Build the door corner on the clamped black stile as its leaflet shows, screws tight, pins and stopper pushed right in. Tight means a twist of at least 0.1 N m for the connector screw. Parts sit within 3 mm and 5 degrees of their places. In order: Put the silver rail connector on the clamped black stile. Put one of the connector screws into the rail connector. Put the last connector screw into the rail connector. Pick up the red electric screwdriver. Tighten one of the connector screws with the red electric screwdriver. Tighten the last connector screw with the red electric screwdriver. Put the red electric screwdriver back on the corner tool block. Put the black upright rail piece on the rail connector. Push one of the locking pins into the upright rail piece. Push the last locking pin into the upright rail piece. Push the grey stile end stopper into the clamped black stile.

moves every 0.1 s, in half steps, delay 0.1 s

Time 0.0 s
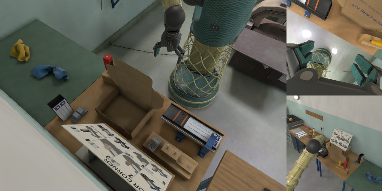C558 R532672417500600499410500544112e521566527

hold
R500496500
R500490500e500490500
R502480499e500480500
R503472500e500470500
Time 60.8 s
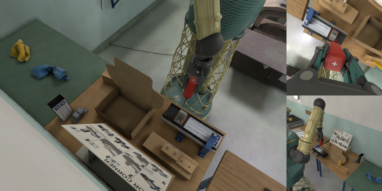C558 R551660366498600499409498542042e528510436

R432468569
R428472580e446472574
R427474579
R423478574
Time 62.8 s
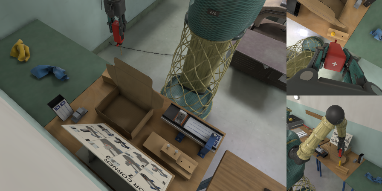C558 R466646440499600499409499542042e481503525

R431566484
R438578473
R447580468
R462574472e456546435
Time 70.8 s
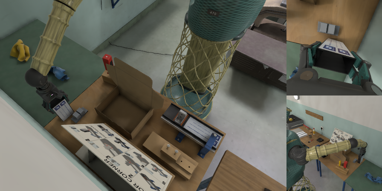C558 R384713372500600500436500423084e440596460

R502500499500500500490e498504504
R500498500500500500490e498504504
Re500502503
hold
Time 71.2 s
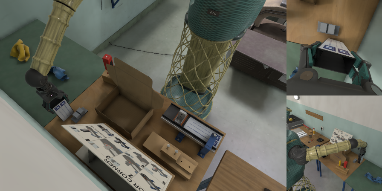C558 R384713372500600500436500423084e440596461

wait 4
R502498499
hold
hold
R503490500
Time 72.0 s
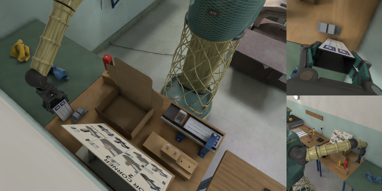C558 R384713372500600500436500423084e440597461

R503480500
R507462502
R514446504
R525428506500498500500
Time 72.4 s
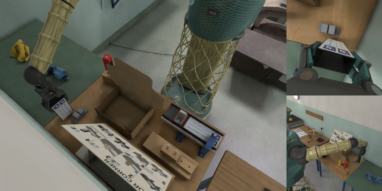C558 R385706373500600500436500423084e440590463

R538422506
R555426502
R570434495e506438523
R586444485502498499500
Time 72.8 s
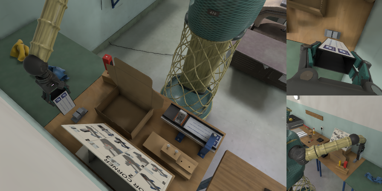C558 R394693373500600499437499423084e440579468

R593454479
R598460475
R600460474e521454491
R598460475500500500500e522454490
